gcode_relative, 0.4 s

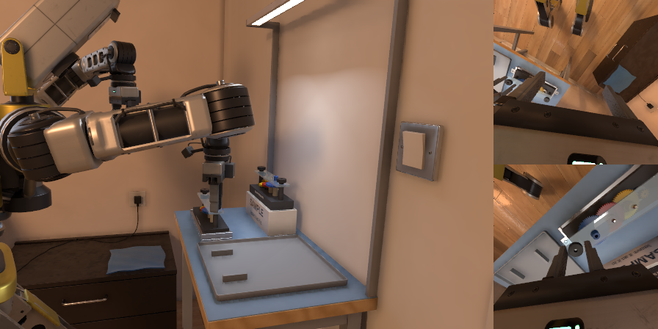R 442 -114 889, 0 0 -100, 70 71 0, 33. L 292 137 1063, 0 0 -100, 0 100 0, 110. Base. Camera -40 -886 1168, 59 79 -18, 80 -59 3

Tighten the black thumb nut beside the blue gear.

T1 G91 G1 X0.0 Y0.0 Z0.0 A0.0 B-0.1 C45.2 S32.8
